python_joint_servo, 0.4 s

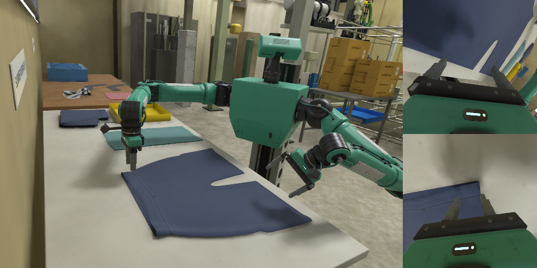R joints 91 38 -90 77 -90 90 -114, 701 -262 54, 0 0 -100, -46 -89 0, 49. L joints 40 60 -29 118 104 -85 50, 489 244 90, 0 -64 -77, 5 -77 64, 110. Torso joints 519. Base. Camera 1344 446 513, -80 -51 -32, -56 83 9
right.servo_j([1.583, 0.664, -1.576, 1.347, -1.564, 1.572, -1.986])
right.gripper.move(0.049)
left.servo_j([0.699, 1.043, -0.501, 2.051, 1.817, -1.482, 0.867])
left.gripper.move(0.110)
torso.move(0.519)
base.move(0.000, 0.000, 0.000)

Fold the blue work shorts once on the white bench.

right.servo_j([1.583, 0.665, -1.576, 1.349, -1.564, 1.571, -1.985])
left.servo_j([0.971, 0.775, -0.785, 2.043, 1.792, -1.480, 1.051])
